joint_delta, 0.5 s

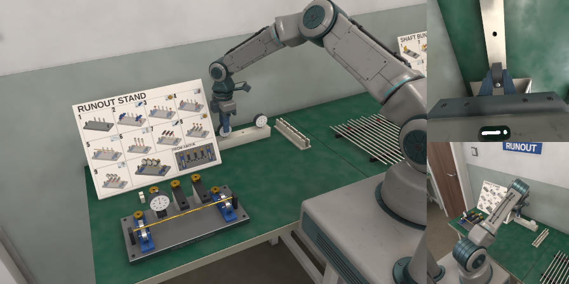R joints 0 63 33 71 -36 56 -53, 672 191 81, 1 0 -100, -100 -1 -1, 18. Torso joints 557. Base. Camera -246 560 668, 79 -28 -55, -37 -93 -6

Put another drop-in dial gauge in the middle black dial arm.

R507461512503517534492482 B500500500
